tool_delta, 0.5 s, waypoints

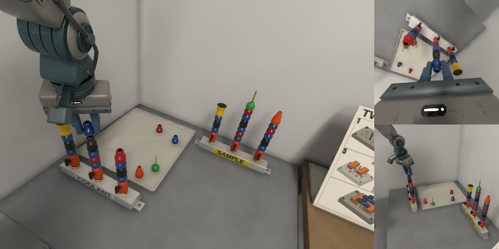R -181 301 350, -6 97 25, -96 0 -26, 24. Base. Camera 1335, 8 60 80, 99 -14 0

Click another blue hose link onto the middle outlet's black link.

R504501521500500500476 B500500500
